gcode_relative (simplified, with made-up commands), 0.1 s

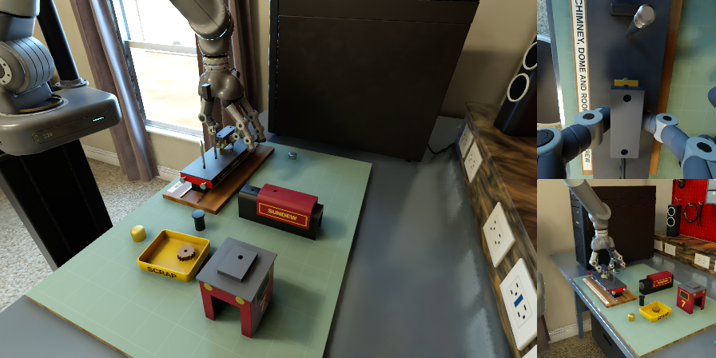R 458 270 124, 4 3 -100, 99 15 4, 19, tips 0 -24 175, 30 95 176, 0 18 176, -30 94 176. Base. Camera 938 -273 456, -44 71 -55, 84 54 2

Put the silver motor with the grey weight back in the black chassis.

G91 G1 X-0.1 Y-0.8 Z-3.1 A-0.4 B-0.3 C0.0 S4.6
